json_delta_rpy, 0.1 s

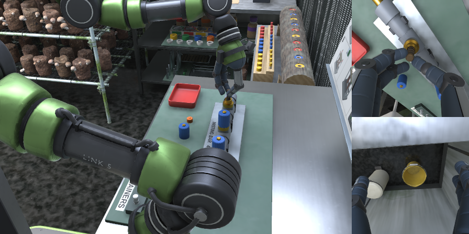R 624 -270 88, 0 0 -100, 100 0 0, 126, tips 0 -75 146, 12 74 147, -12 74 147. L 680 267 127, -4 4 -100, 69 -72 -5, 4, tips 0 10 144, 12 -13 146, -12 -8 145. Base. Camera 728 -549 617, -20 79 -58, 98 21 -4

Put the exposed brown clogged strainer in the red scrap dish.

{"left": {"position": {"x": -8.4, "y": 4.3, "z": 2.7}, "grip": 0.00}}
